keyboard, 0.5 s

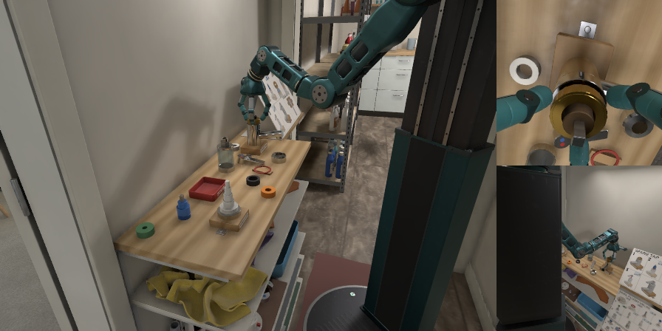R 11 348 1157, 0 100 0, 78 0 -62, 53, tips 0 -35 152, 30 17 152, -30 17 152. Base. Camera 1381, -1 43 90, 100 3 0

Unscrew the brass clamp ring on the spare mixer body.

> a1 q9 x9 thumb 0 4 0 index -3 -2 0 middle 6 -2 0
